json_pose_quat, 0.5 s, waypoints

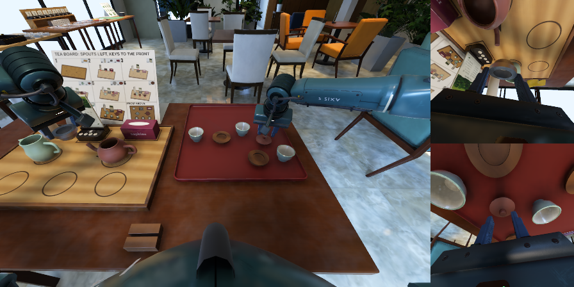R 579 -192 803, 32 -9 -94, 27 96 0, 38. L 467 427 907, 28 49 -82, -87 50 0, 55. Base. Head 0 43. Camera 112 0 1178, 73 0 -68, 0 -100 0
{"right": {"position": [0.579, -0.192, 0.803], "rotation": [0.169, 0.136, 0.976, -0.025], "gripper": 0.038}, "left": {"position": [0.467, 0.427, 0.907], "rotation": [0.257, -0.477, 0.827, 0.149], "gripper": 0.055}, "base": [0.000, 0.000, 0.000], "head": [0.002, 0.749]}

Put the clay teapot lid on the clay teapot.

{"right": {"position": [0.584, -0.193, 0.789], "rotation": [0.170, 0.131, 0.976, -0.024]}, "left": {"rotation": [0.260, -0.473, 0.829, 0.146], "gripper": 0.045}, "head": [-0.001, 0.747]}
